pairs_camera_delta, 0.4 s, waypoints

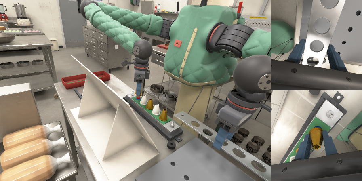R 14 4 726, -8 88 47, 12 -46 88, 28. L 259 147 422, -7 88 47, -81 22 -54, 52. Camera 1273, 7 -88 -47

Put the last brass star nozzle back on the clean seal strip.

R: position x=+1 y=+22 z=+13 rotation rx=-0.3 ry=+2.4 rz=+0.8 grip=-5 | L: position x=-1 y=-2 z=+0 rotation rx=-0.1 ry=+0.0 rz=+0.0 grip=-10
